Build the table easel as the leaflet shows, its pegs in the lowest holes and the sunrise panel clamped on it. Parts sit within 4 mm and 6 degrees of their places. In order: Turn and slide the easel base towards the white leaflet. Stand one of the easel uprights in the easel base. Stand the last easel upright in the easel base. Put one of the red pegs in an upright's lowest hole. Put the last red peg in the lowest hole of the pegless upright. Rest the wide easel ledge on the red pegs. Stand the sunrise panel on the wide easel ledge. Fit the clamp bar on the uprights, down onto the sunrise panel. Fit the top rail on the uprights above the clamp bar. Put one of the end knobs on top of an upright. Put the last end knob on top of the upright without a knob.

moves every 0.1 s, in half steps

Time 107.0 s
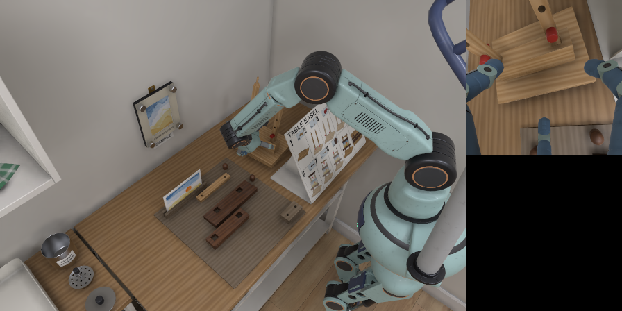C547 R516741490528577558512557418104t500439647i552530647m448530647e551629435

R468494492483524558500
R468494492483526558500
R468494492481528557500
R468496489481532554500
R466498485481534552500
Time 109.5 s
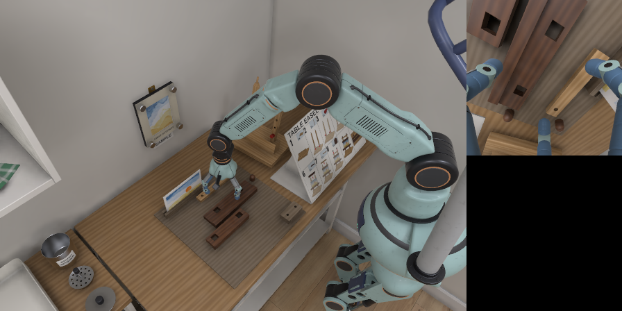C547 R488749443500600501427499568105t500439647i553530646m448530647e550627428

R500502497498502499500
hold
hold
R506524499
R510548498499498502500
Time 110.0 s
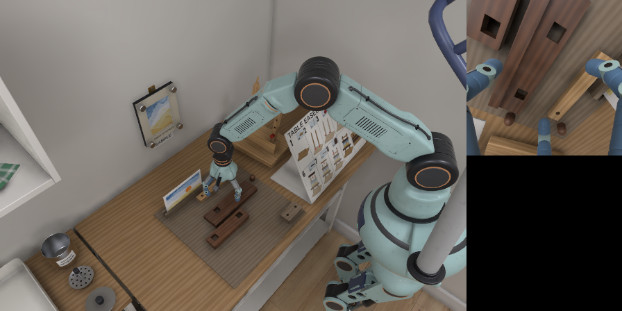C547 R488751442500600500427500568105t500439647i553530646m448530647e550628428

R507554498
R503546500
R500536500
R499526502
R495514503
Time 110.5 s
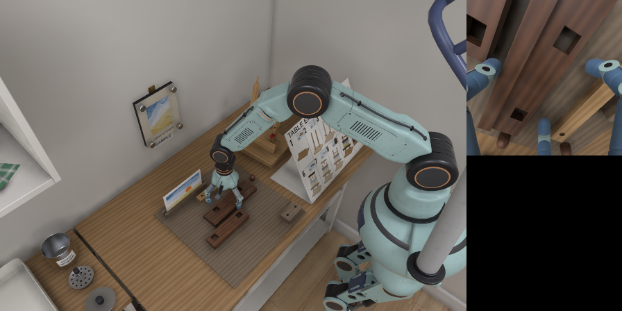C547 R489762442500600500427500568106t500438647i553530646m448530647e546635429

R495504506t500501500
R492500509
R491500508t500502500
R496500502
R501500498
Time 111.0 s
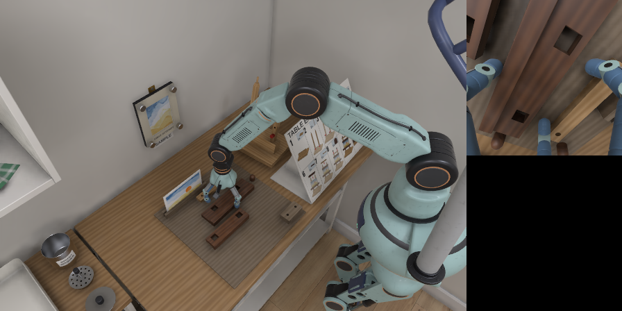C547 R487763443499600500427500568105t500439647i553530646m448530647e545637430

R504502495
R505504494t500506500i494497500m505497500
R505508497t500511500i489494500m510494500
R503510500t500510500i489494500m510494500
R500508500t500496500i495497500m505497500
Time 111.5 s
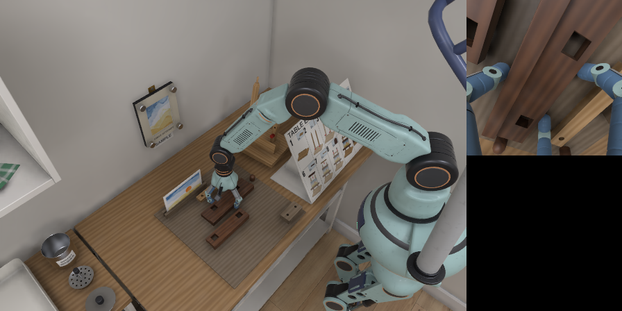C547 R488764443499600500426500568087t500448647i544525646m456526647e545637429

Rt500498500i497498500m503498500
Rt500506500i490494499m510494499
Rt500519498i479488496m521487496
Rt500518498
Rt500522497i484488496m516487496
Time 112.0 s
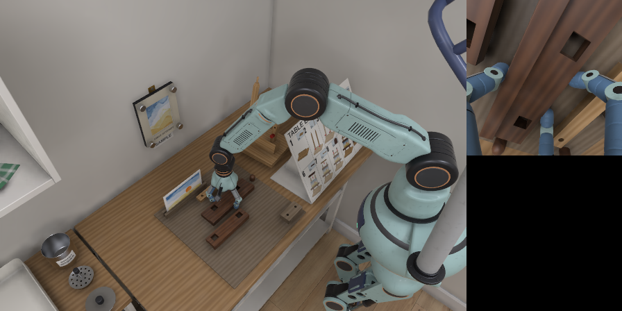C547 R488765443499600500426500568070t500448647i530522645m469523646e545637429

Rt500523496i491487496m510487496
Rt500521497i493486497m507486497
Ri494485497m506485497
hold
Ri495484497m506484497
R500492500
R502480501i496484497m505484497
R503460505500504503500
R505444509501508508500i497484497m503484497
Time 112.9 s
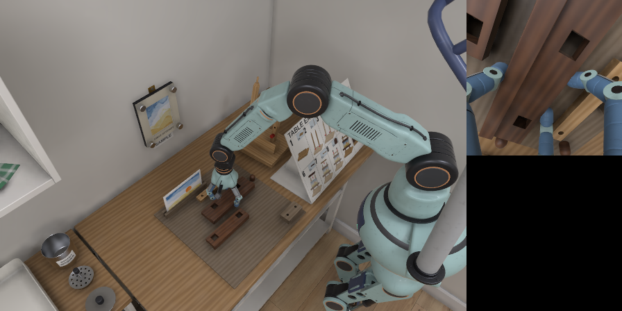C547 R488760443498600500427499569068t500447647i529520645m470521646e547634429

R512430517502516517500
R520424527504524524500
R525416536503530531500i498484497m502484497
R528416541503536534500
R528416544504538532500
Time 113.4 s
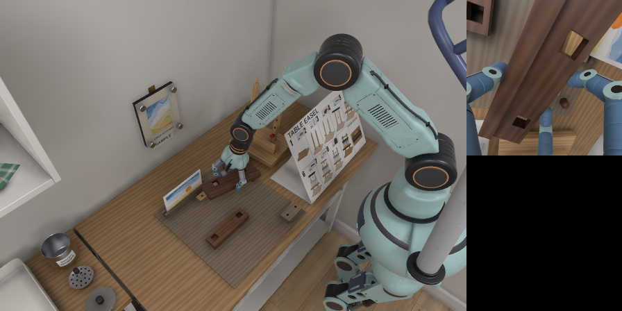C547 R492742450478597504444484581068t500446647i530520645m470520646e562613430

R529414547503538531500
R530416551498540524500
R532422558494540516500
R534424565491542511500
R538428567489542507500
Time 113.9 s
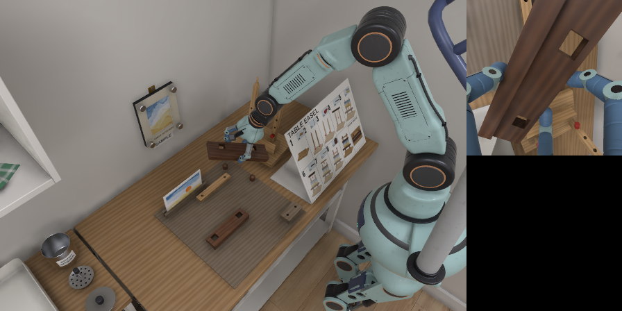C547 R500719464460590516483476596068t500446647i530519645m470520645e580598430

R538430567488542505500
R536432569486542504500
R538432570482542500500
R535436571478540498500
R535440571474538491500
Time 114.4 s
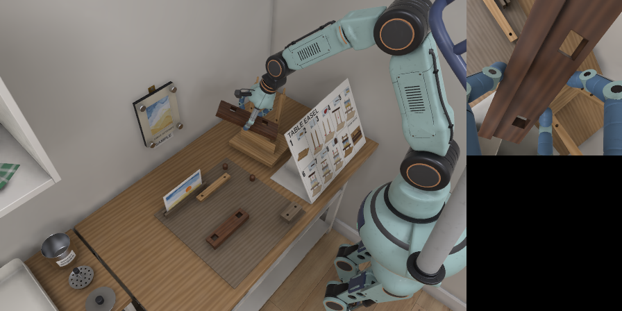C547 R511699485464592516526493596068t500446647i530519645m470520645e592593432

R535446571467534486500
R534452572463532482500
R532460571461530481500
R532470565464526481500
R528476557467520483500
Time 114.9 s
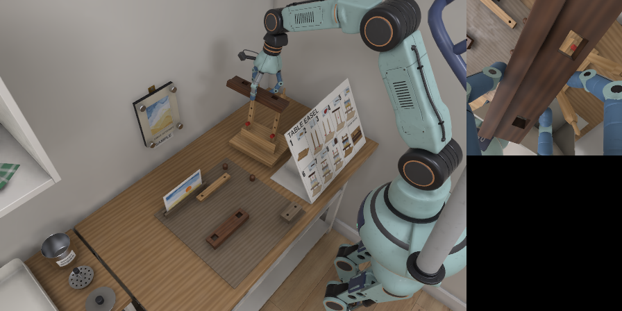C547 R521687503481598493553517583068t500446647i530519645m470520645e588600446

R519484539478514489500
R512492523488508493500
R507494511494504495500
R503498505
hold
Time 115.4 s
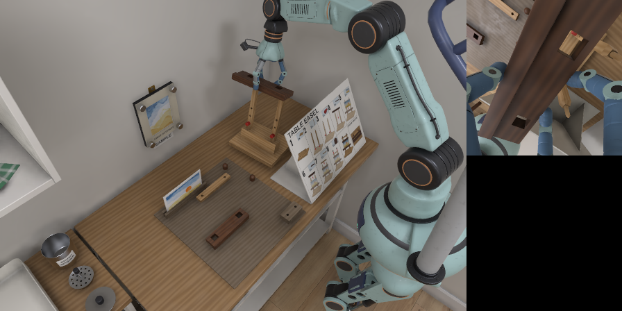C547 R524684509487597482561523576068t500446647i530519645m470520645e586606454

R500500500
hold
hold
R504500508499500502500
R510504519
R518510535
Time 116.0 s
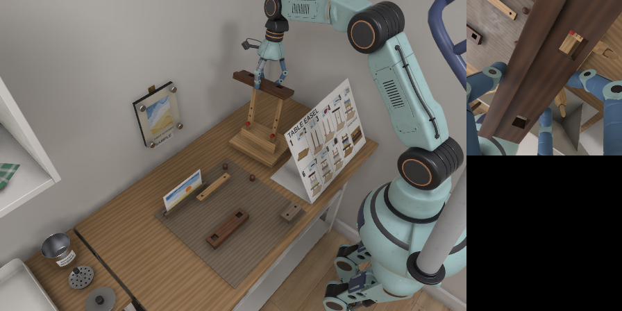C547 R526685512486597481560523576068t500446647i530519645m470520645e586607456

R524514549
R528516554
R526516553m501485498
R519520539500500503500
R511524525
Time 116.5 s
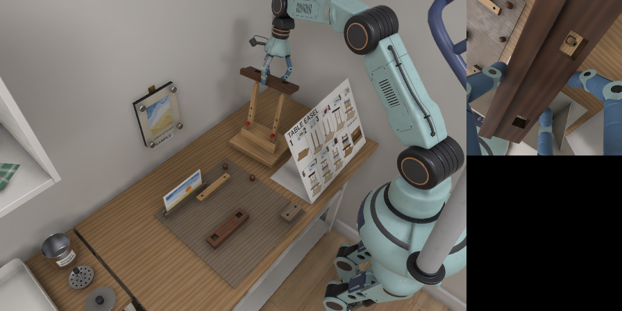C547 R532690525485597481560524576068t500446647i530519645m470520646e587613464

R502528507
R497530497
R495532493
R494532492
R494534492
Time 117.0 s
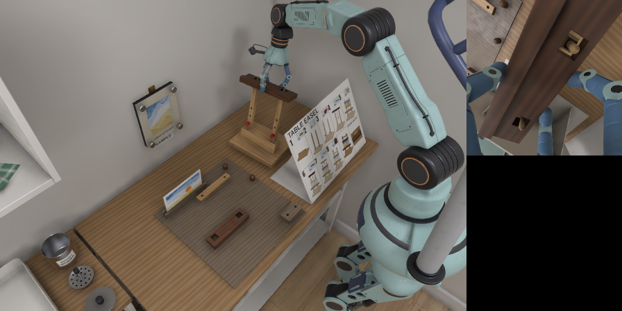C547 R531699524485597481560524576068t500446647i530519645m470520646e586615466

R495538491
R495544491
R493552489
R492554491
R492556491
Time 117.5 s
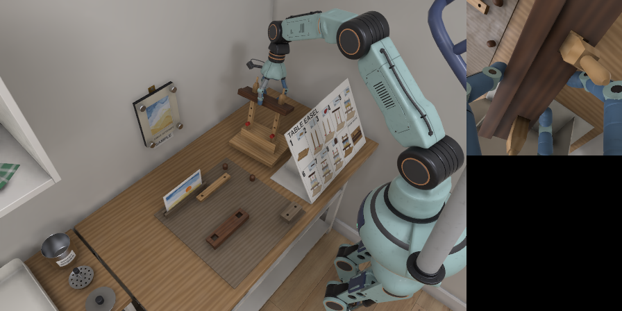C547 R529713522485597481560524576068t500446647i530519645m470520646e584618467

R492556488
R492556488
R493556489
R493556489
R492554491
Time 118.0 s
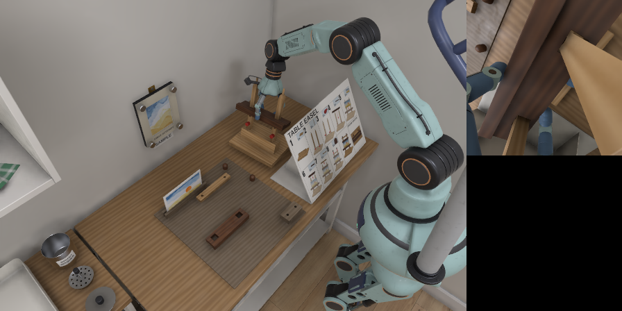C547 R527728519485597481560524576068t500446647i530519645m470520646e580623469

R492552491
R495546491
R494536492
R495526493
R498516496
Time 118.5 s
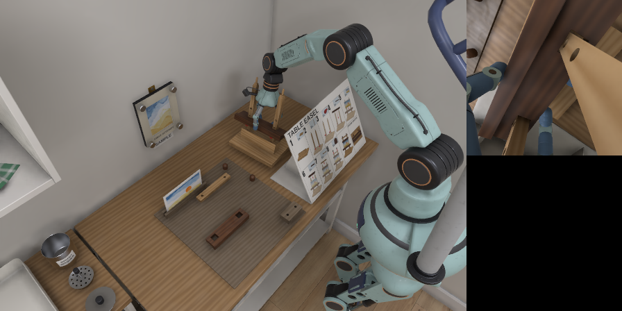C547 R525739517485597481560524576068t500446647i530519645m470520646e577629470

R498510499
R498508499
Ri499485498
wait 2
Rt500512499i498495499m502495499
Rt500499500i500500499m501500500
Rt500498500i502501500m498501500
